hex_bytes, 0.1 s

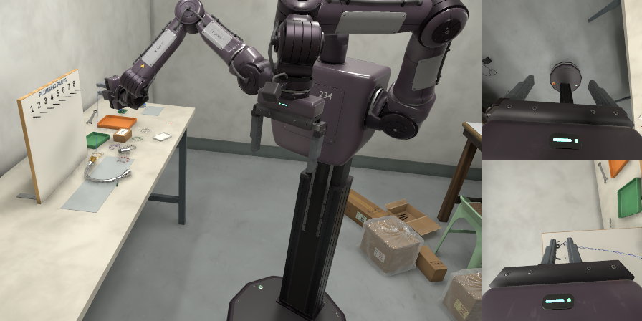R -483 476 1392, -77 12 62, 14 99 -2, 21. L 105 325 650, 0 100 0, -82 0 57, 110. Base. Camera 1594, 4 47 88, 100 -8 0

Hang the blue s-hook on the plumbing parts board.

8037FC7F7800800800D587FD7F87FF80080080000087989583D
